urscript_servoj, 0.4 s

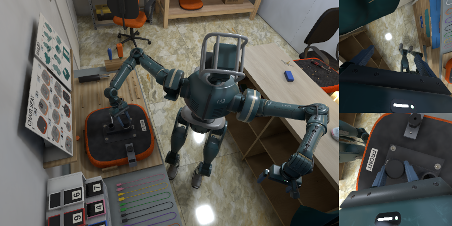R joints 87 123 -101 117 116 -68 -80, 233 -449 161, 22 46 -86, 90 -43 0, 46. L joints -29 129 36 89 124 -91 22, 449 367 385, 0 0 -100, 0 -100 0, 110. Torso joints 450. Base. Camera 931 -12 1277, -61 -14 -78, -31 95 7
servoj([1.5126, 2.1419, -1.7684, 2.0450, 2.0305, -1.1909, -1.3895]) # right
rq_move(149) # right
servoj([-0.5061, 2.2587, 0.6352, 1.5593, 2.1589, -1.5874, 0.3753]) # left
rq_move(0) # left
set_torso([0.450])
set_base([0.000, 0.000, 0.0000])

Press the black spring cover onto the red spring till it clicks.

servoj([1.5205, 2.1368, -1.7693, 2.0469, 2.0160, -1.2003, -1.3731]) # right
rq_move(172) # right
servoj([-0.5093, 2.2554, 0.6328, 1.5646, 2.1553, -1.5810, 0.3771]) # left
set_torso([0.453])
set_base([0.000, 0.000, -0.0003])
